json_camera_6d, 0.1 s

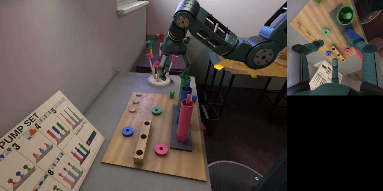R 115 -92 649, 2 83 56, 25 54 -80, 70, tips 0 -43 153, 38 22 152, -37 22 152. Base. Camera 549, -2 -83 -56
{"arm": {"position": [0.115, -0.092, 0.649], "rotation": [0.969, -0.151, 0.195, 0.246, 0.543, -0.803], "gripper": 0.070, "thumb": [0.000, -0.043, 0.153], "index": [0.038, 0.022, 0.152], "middle": [-0.037, 0.022, 0.152]}, "base": [0.000, 0.000, 0.000]}

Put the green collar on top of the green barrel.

{"arm": {"position": [0.114, -0.079, 0.666], "rotation": [0.987, -0.106, 0.124, 0.162, 0.556, -0.815], "gripper": 0.070, "thumb": [0.000, -0.043, 0.153], "index": [0.038, 0.022, 0.152], "middle": [-0.037, 0.021, 0.152]}, "base": [0.000, 0.000, 0.000]}
